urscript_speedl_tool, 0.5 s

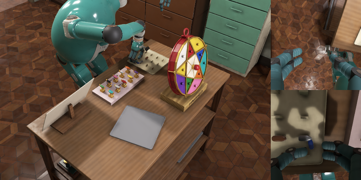R 27 1061 1398, -4 100 -6, -58 -7 -81, 28, tips 0 -25 129, 12 19 131, -12 20 131. L 211 879 1765, 0 100 -1, -48 -1 -88, 60, tips 0 39 145, 12 -38 146, -12 -38 146. Base. Camera 1090, 1 68 73, 100 -2 0

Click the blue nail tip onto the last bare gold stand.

speedl(in_tool([-0.002, -0.019, 0.012, 0.13, -0.01, 0.08]), a=5) # right
rq_move(233) # right
set_thumb([0.000, 0.011, -0.004]) # right
set_index([0.000, -0.009, -0.004]) # right
set_middle([0.000, -0.008, -0.003]) # right
speedl(in_tool([0.000, 0.000, 0.000, 0.00, 0.00, 0.00]), a=5) # left
rq_move(134) # left
set_thumb([0.000, 0.000, 0.000]) # left
set_index([0.000, 0.000, 0.000]) # left
set_middle([0.000, 0.000, 0.000]) # left
set_base([0.000, 0.000, 0.000])
